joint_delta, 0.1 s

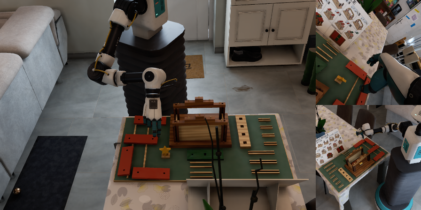R joints -3 52 114 16 -92 64, 387 -508 238, -8 -6 -99, 61 -79 0, 72, tips 15 3 124, 24 90 125, 7 90 125, -10 40 66, -21 39 60. Torso joints 440. Base. Camera 1063 -1263 1254, -49 57 -66, 80 59 -9

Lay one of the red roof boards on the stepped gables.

R501498500499499498501t501500500i500500500m500500500r500500500l500500500 B482481510
